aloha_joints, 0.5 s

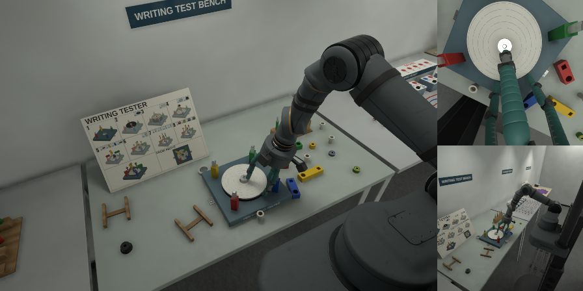R joints 93 -99 61 98 47 15 -121, 491 -56 61, 20 20 -96, 95 -27 14, 79. Torso joints 862. Base. Camera -23 296 786, 70 -27 -66, -42 -90 -7
[1.625, -1.736, 1.057, 1.716, 0.813, 0.264, -2.114, 0.62, 0.862, 0.000, 0.000, 0.000]

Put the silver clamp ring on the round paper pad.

[1.506, -1.624, 0.863, 1.871, 0.693, 0.292, -1.999, 0.62, 0.862, 0.000, 0.000, 0.000]
